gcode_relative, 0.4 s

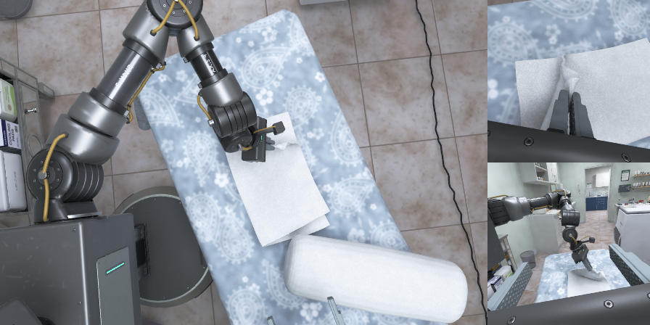R 479 -47 1176, -23 97 -7, 96 24 14, 110. L 485 318 890, 48 -7 -88, -16 -99 0, 5. Camera 393 186 1872, 1 9 -100, 99 -11 0

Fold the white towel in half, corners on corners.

T2 G91 G1 X-20.3 Y-44.1 Z-52.8 A-0.2 B-1.0 C-8.5 S5.2
